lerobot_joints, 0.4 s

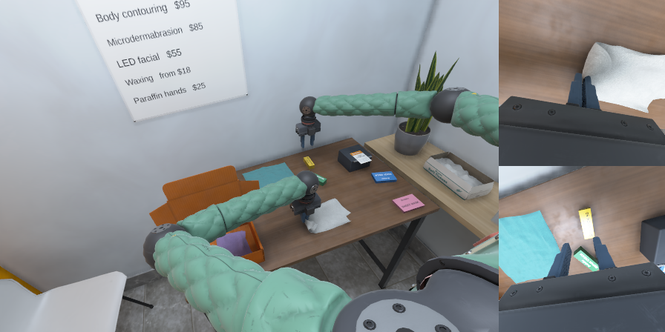R joints 74 33 -86 72 79 -81 47, 943 -223 140, 0 0 -100, -14 -99 0, 39. L joints 63 30 -93 109 62 -82 77, 614 -2 40, 0 0 -100, -9 -100 0, 3. Torso joints 812. Base. Camera 100 354 856, 74 -22 -64, -38 -92 -12
{"right_j1.pos": 74.4, "right_j2.pos": 33.0, "right_j3.pos": -86.0, "right_j4.pos": 72.0, "right_j5.pos": 78.8, "right_j6.pos": -81.3, "right_j7.pos": 47.1, "right_grip.pos": 35, "left_j1.pos": 62.7, "left_j2.pos": 30.1, "left_j3.pos": -93.1, "left_j4.pos": 109.5, "left_j5.pos": 61.5, "left_j6.pos": -82.4, "left_j7.pos": 76.9, "left_grip.pos": 3, "t1.pos": 812.5, "forward.pos": 0.0, "left.pos": 0.0, "turn_left.pos": 0.0}

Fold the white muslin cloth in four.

{"right_j1.pos": 74.4, "right_j2.pos": 33.0, "right_j3.pos": -86.0, "right_j4.pos": 72.0, "right_j5.pos": 78.8, "right_j6.pos": -81.3, "right_j7.pos": 47.1, "right_grip.pos": 35, "left_j1.pos": 61.8, "left_j2.pos": 31.3, "left_j3.pos": -93.4, "left_j4.pos": 108.9, "left_j5.pos": 60.6, "left_j6.pos": -81.2, "left_j7.pos": 75.8, "left_grip.pos": 0, "t1.pos": 812.5, "forward.pos": 0.0, "left.pos": 0.0, "turn_left.pos": 0.0}
